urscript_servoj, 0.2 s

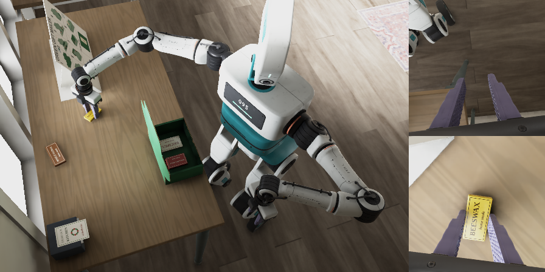R joints 87 62 -106 55 100 -74 -25, 494 -570 13, 0 0 -100, -27 96 0, 39. L joints 122 72 -115 132 100 -88 37, 329 290 152, 0 0 -100, 34 94 0, 40. Torso joints 341. Base. Camera 868 493 1514, -39 -36 -85, -74 67 6
servoj([1.5204, 1.0860, -1.8558, 0.9551, 1.7465, -1.2884, -0.4307]) # right
rq_move(177) # right
servoj([2.1278, 1.2641, -2.0093, 2.2993, 1.7521, -1.5323, 0.6452]) # left
rq_move(174) # left
set_torso([0.341])
set_base([0.000, 0.000, 0.0000])

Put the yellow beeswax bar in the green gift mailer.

servoj([1.5236, 1.0877, -1.8551, 0.9577, 1.7448, -1.2914, -0.4297]) # right
rq_move(205) # right
